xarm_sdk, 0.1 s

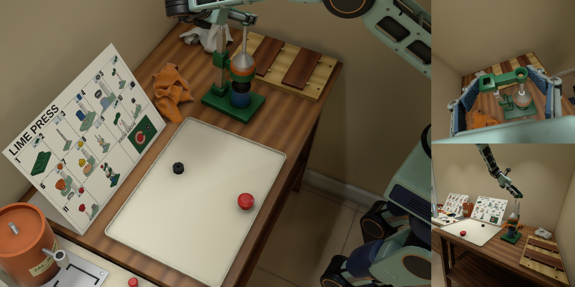R 659 -1 343, 10 -80 -59, -99 -12 0, 107. Base. Camera 34 836 1100, 39 -48 -78, -77 -64 1
arm.set_servo_cartesian([658.8, -1.2, 343.2, -179.7, -54.0, -83.5])
arm.set_gripper_position(661)
base.move(0.0, 0.0, 0.0)

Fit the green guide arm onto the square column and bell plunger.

arm.set_servo_cartesian([658.2, -0.5, 340.2, -180.0, -54.7, -83.3])
arm.set_gripper_position(611)
